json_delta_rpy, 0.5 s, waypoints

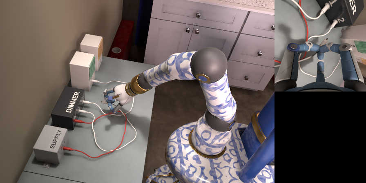R 489 -154 62, 58 -19 -79, 10 -95 30, 2, tips 0 -10 132, 6 3 130, -8 6 133. Base. Camera 450 620 904, -7 -71 -70, -99 0 11

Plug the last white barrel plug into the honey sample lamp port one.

{"arm": {"position": {"x": -0.7, "y": -136.0, "z": 0.0}, "rotation": {"roll": -0.6, "pitch": -2.4, "yaw": 2.6}, "grip": 0.00, "thumb": {"thumb_x": 0.0, "thumb_y": 5.5, "thumb_z": -3.7}, "index": {"index_x": -3.4, "index_y": -1.9, "index_z": -2.3}, "middle": {"middle_x": 6.9, "middle_y": -5.7, "middle_z": -5.6}}, "base": {"forward": -0.1, "left": 0.0, "turn_left": 0.0}}
